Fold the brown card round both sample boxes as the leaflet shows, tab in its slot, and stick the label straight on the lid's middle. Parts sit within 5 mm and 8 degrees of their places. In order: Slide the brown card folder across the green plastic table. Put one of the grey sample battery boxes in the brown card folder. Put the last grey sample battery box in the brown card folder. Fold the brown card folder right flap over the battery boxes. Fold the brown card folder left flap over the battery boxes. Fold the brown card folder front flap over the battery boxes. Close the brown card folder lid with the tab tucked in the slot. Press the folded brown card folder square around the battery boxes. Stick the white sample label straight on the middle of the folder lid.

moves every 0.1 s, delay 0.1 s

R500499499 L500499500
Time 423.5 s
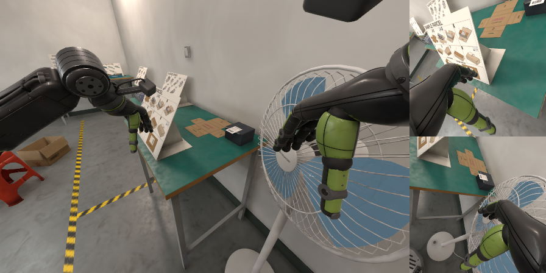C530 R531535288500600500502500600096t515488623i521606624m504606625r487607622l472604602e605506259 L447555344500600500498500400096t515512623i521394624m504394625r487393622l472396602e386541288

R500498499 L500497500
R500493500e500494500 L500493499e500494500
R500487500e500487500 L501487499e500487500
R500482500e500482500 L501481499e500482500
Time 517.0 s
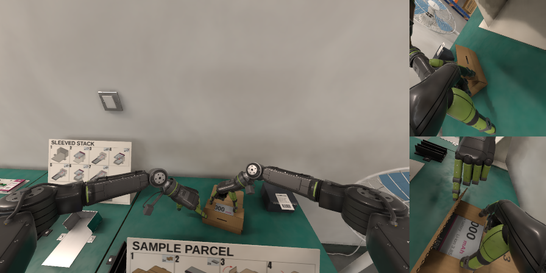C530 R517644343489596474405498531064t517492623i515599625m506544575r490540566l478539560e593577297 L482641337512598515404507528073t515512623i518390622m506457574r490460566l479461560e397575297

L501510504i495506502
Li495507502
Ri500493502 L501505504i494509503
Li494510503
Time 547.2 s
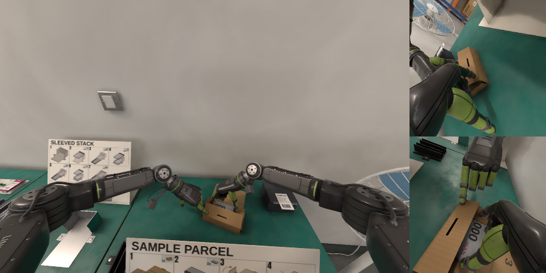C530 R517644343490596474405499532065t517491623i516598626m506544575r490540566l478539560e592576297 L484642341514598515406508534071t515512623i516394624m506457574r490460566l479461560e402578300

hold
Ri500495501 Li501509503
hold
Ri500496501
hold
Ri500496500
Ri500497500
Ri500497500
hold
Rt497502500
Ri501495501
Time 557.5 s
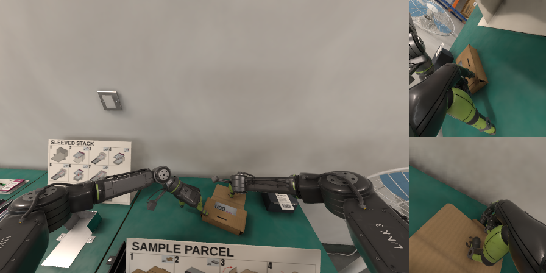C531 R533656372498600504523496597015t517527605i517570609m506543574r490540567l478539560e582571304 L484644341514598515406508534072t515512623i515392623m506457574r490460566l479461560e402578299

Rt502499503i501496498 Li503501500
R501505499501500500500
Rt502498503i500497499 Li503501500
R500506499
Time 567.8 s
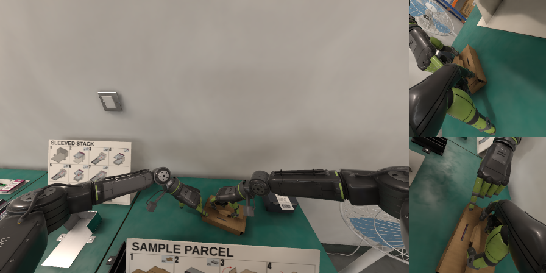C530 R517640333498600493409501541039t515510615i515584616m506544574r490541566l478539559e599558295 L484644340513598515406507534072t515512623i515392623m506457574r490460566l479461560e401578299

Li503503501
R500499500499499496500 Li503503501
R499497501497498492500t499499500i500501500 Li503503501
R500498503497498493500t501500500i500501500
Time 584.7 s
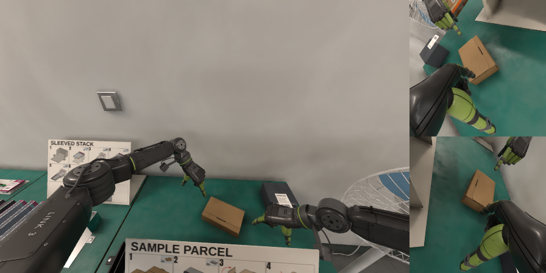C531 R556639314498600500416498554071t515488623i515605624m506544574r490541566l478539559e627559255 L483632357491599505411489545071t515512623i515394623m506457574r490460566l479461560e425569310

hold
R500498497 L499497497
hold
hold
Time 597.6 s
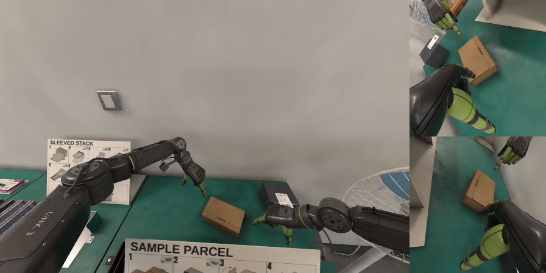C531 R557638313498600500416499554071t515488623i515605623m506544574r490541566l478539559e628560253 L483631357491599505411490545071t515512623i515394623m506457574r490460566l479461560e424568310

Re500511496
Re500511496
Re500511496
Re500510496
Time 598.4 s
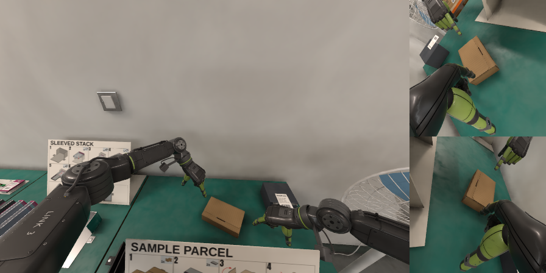C531 R557639313498600500416499554071t515488623i515605623m506544574r490541566l478539559e628571249 L483631357491599505411490545071t515512623i515394623m506457574r490460566l479461560e425568310

Re498513496
Re498515495
Re497516495
Re497517495
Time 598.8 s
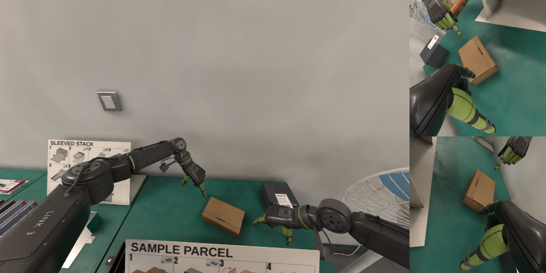C531 R557639313498600500416498554071t515488623i515605623m506544574r490541566l478539559e627576247 L483632357491599505411490545071t515512623i515394623m506457574r490460566l479461560e425567310

Re496518495
Re494522494 L499499499
Re493523493
Re491525494
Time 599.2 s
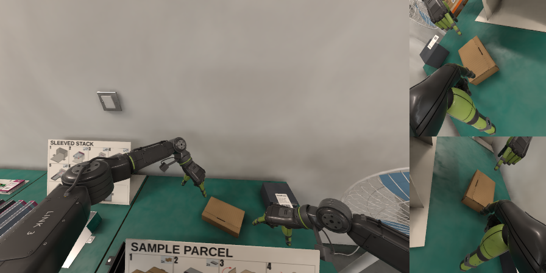C531 R557639314498600500416498554071t515488623i515605623m506544574r490541566l478539559e625584244 L483631357491599505411490545071t515512623i515394623m506457574r490460566l479461560e425567310

Re489528493
R499499498e486531493
Re483533494
Re479535495
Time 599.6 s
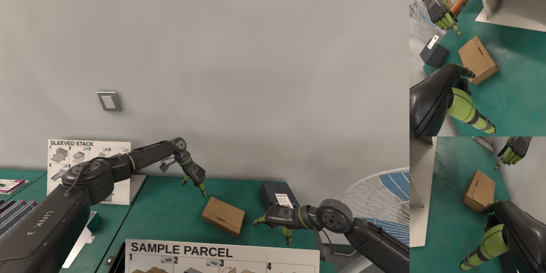C531 R557639313498600500416498554071t515488623i515605623m506544574r490541566l478539559e621595241 L483631357491599505411490545071t515512623i515394623m506457574r490460566l479461560e425568310

Re480530497
hold
hold
hold
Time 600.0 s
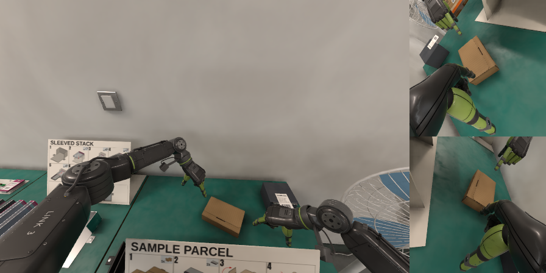C531 R557639313498600500416498554071t515488623i515605623m506544574r490541566l478539559e614606239 L483631357491599505411490545071t515512623i515394623m506457574r490460566l479461560e425567311

R500499499
hold
hold
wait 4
R513491502509508506500t500511501i499482502e502498476
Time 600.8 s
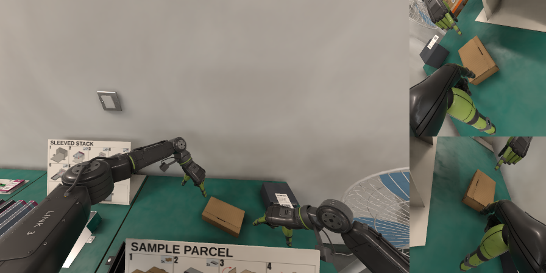C531 R557639313498600500416499554071t515488623i515605623m506544574r490541566l478539559e614606239 L483631357491599505411490545071t515512623i515394623m506457574r490460566l479461560e425567311

R527484505518516511500e501499451
R533483504521519513500t500513501i500484501e493505444
R532484504521519513500t500512500i500489500e480515448
R529487505521520512500t500512500i500488500e469521454
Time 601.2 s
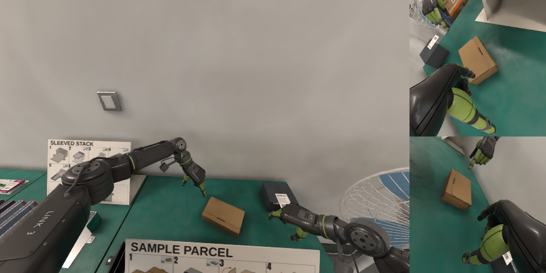C531 R565634316487597522428476565051t515500624i515588625m506544574r490541566l478539559e614606222 L483631357491599505411490545071t515512623i515394623m506457574r490460566l479461560e425568310

R525490505521521511500t500512500i500488500e462524460
R521494504520522511500t500511500i500489500
R518496503520522511500t500510500i500494500
R515499503519521511500t500509500i500496500
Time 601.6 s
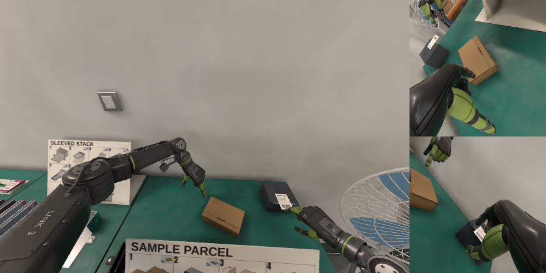C531 R577629321483580558461441570027t515516625i515572626m506544574r490541566l478539559e598616205 L483632357491599505411490545071t515512623i515394623m506457574r490460566l479461560e425568311

R511503504517520510500t500503500i501493499r500500499
R509506506514519509500t502516497i503481495m500500498r500500497l501500498
R507508507512516507500t500505499i500496499m499500500r500499500l501500500
R504512510508510505500t499500500i499507501m500500501l500500501e467516510
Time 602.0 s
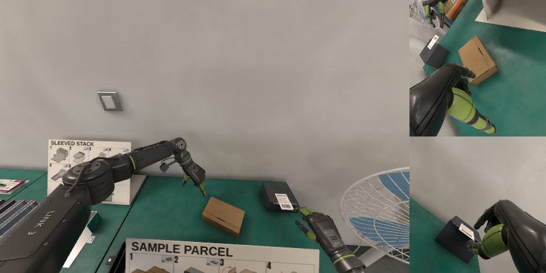C530 R583630324492562578490421561008t516528623i517559623m506544573r490541565l479539558e578626199 L483632357491599505411490545071t515512623i515394623m506457574r490460566l479461560e425568311

R501514512505506503500t499494501e480512514
R500509509
hold
hold
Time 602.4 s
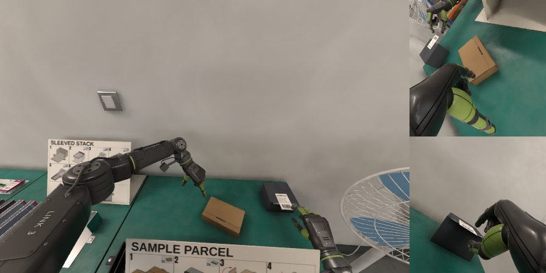C531 R584634328496556583498417556017t515524624i515570625m506544575r490540566l478539560e569631203 L483631357491599505411490545071t515512623i515394623m506457574r490460566l479461560e425568311

R499499498
hold
hold
hold
hold
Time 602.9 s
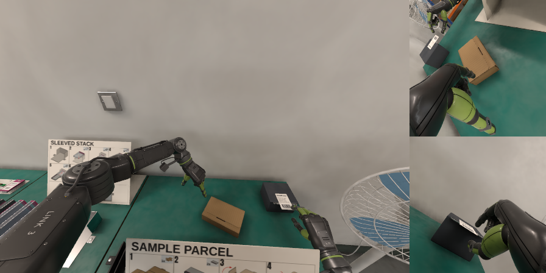C531 R584634328496556583498417556018t515524624i515570625m506544575r490540566l478539560e568631204 L483631357491599505411490545071t515512623i515394623m506457574r490460566l479461560e425568311

hold
R499498500
hold
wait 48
R498500505499499500500t500505500i500496500
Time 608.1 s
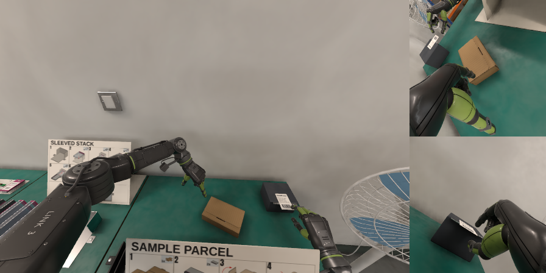C531 R584634329496556583497417556018t515524624i515570625m506544575r490540566l478539560e569631204 L483631357491599505411490545071t515512623i515394623m506457574r490460566l479461560e425568311

R497500510498497500500
R497500513497497500500i500496500
R497500512497497499500t500504500i500496500
R496499512497497499500i500496500
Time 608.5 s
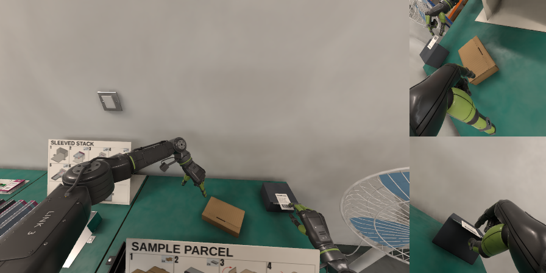C531 R583635332494559581496419558011t515528624i515566625m506543575r490540566l478539560e576630206 L483631357491599505411490545071t515512623i515394623m506457574r490460566l479461560e425568311

R496499511497497500500t500503500i500496500e516496511
R498499506t500503500i500496500e506500508
Rt500503500i500496500
Rt500503500i500495500
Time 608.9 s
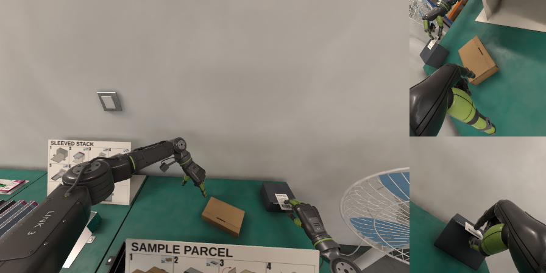C531 R581635337491562578493421561005t515532624i516562625m506543575r490540566l478539560e583628210 L483632357491599505411490545071t515512623i515394623m506457574r490460566l479461560e425568311

Rt500504500i501495500
Ri501495500
Rt500504500i501495500
Rt500504500
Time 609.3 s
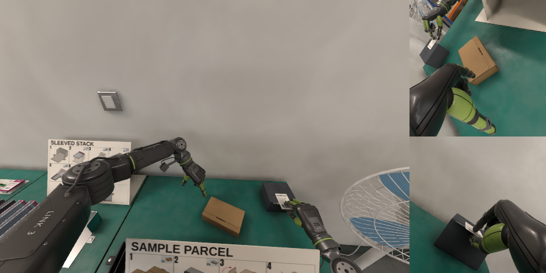C531 R582635337491562578493421561000t515536624i516556626m506543575r490540566l478539560e583628210 L483631357491599505411490545071t515512623i515394623m506457574r490460566l479461560e425568311

R499498499t500504500i500500499
R499491500t500505500
R498483500t500505500
R499474498t500502499i500496499m500500499
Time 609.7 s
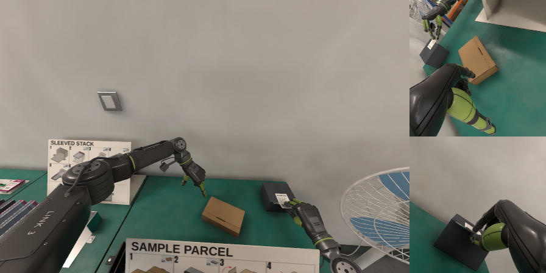C531 R581634337491562578493421561000t515540624i516555625m506543575r490540566l478539560e583628211 L483631357491599505411490545071t515512623i515394623m506457574r490460566l479461560e425568311

R499468495t500507497i501490498m500500497r500501498l501500498
R500464493t501512495i502485495r500500497
R500466492t501512495i502486495m500500497r500500497l501500497
R500478494t501512495m500500497r500500497
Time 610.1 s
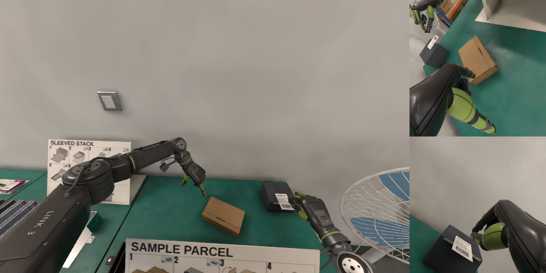C531 R582622335492562578493422562000t515542624i517552625m506544572r490540565l479539558e578631212 L483631357491599505411490545071t515512623i515394623m506457574r490460566l479461560e425568311

Rm500500497r500500497l500500498
Rm500500497r500500497l500500498
Rm500500497r500500497l500500498
Rm500500497r500500497l500501498
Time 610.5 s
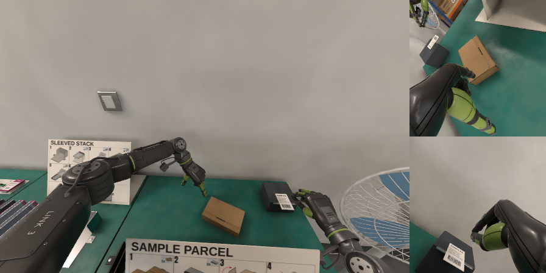C531 R582616334492562578493422562000t515542624i517551625m506544569r491540561l479539555e577631213 L483631357491599505411490545071t515512623i515394623m506457574r490460566l479461560e425568311

Rt501503499i501497499m500500497r500501497l500501498
Rt501501499i501499499l500501498
Rm500501500r499502500l500501500
Rt500502499m500500501r499501501l500500501
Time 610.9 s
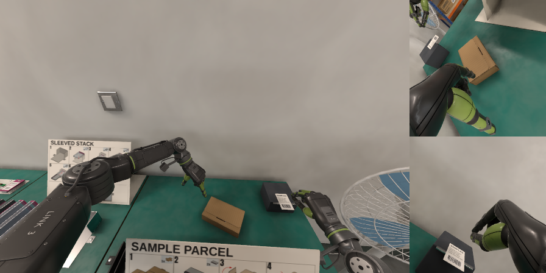C531 R582616334492562578493422562000t515540624i517552625m507544565r491541558l479541552e577631213 L483631357491599505411490545071t515512623i515394623m506457574r490460566l479461560e425568311

Ri500498500m500500502r499501502
Rm500500502r500500502l500499501
Rt500501501i500499501m500500508r500499507l501498506
hold
